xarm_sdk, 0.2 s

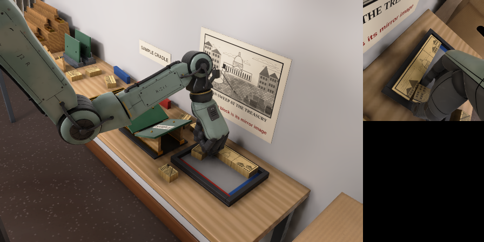R 438 -377 42, 15 29 -95, -45 -83 -33, 25, tips 19 25 149, 19 87 150, 8 52 89, -13 48 79. Base. Camera -346 -540 646, 80 25 -55, 32 -95 5
arm.set_servo_cartesian([438.5, -377.2, 42.1, -161.0, 0.2, -28.0])
arm.set_gripper_position(187)
arm.move_thumb(19.4, 25.4, 148.7)
arm.move_index(19.4, 87.3, 150.5)
arm.move_middle(8.3, 52.5, 89.2)
arm.move_ring(-13.4, 48.0, 79.4)
base.move(0.0, 0.0, 0.0)

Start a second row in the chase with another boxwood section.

arm.set_servo_cartesian([440.6, -372.7, 41.9, -161.0, 0.2, -28.1])
arm.set_gripper_position(185)
arm.move_thumb(19.2, 25.5, 148.7)
arm.move_index(19.2, 86.8, 150.4)
arm.move_middle(8.1, 52.9, 88.7)
arm.move_ring(-13.4, 48.0, 79.5)
